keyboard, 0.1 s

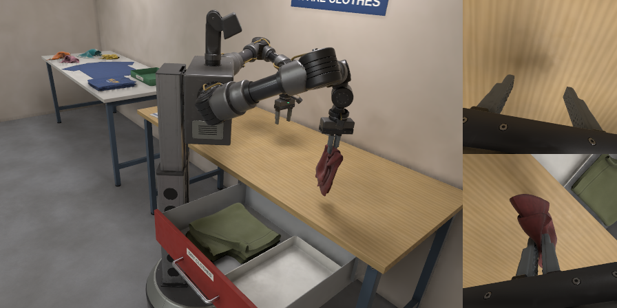R 393 539 1166, 1 100 0, -100 1 -4, 8. L 306 660 1787, 0 100 0, -80 0 -60, 76. Base. Camera 968, 2 44 90, 100 -4 0

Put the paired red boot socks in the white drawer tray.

R> a3 s14 e2 x2
